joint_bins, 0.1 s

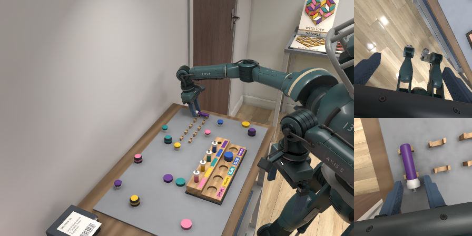R joints 56 75 -62 48 -89 99 13, 336 -645 30, -23 20 -95, 67 74 -1, 38. L joints 117 43 -88 111 116 -101 71, 376 153 287, 0 0 -100, 0 -100 0, 110. Torso joints 385. Base. Camera 780 639 913, -22 -80 -56, -96 28 -3

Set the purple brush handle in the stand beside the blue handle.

128 129 128 129 128 128 128 87 128 128 128 128 128 128 128 255 128 128 128 128
